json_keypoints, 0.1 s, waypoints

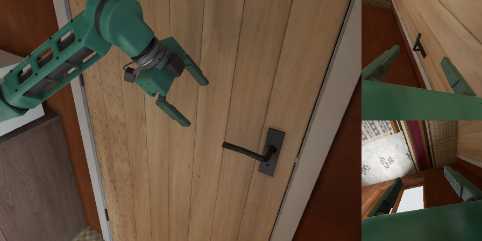R 324 61 1181, 0 0 -100, 0 100 0, 104. L 383 565 1167, 41 50 -77, -11 86 50, 104. Camera 644 93 1459, -44 71 -54, 84 54 3
{"right": {"points": [324.2, 61.2, 1300.5, 324.2, -0.9, 1180.6, 324.2, 123.1, 1180.5]}, "left": {"points": [334.1, 505.6, 1258.7, 376.0, 618.6, 1197.7, 390.2, 512.0, 1136.0]}}

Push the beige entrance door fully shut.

{"right": {"points": [324.1, 61.0, 1300.6, 324.1, -0.9, 1180.5, 324.2, 123.1, 1180.6]}, "left": {"points": [327.4, 457.0, 1259.8, 368.8, 569.6, 1197.8, 382.8, 462.5, 1136.7]}}
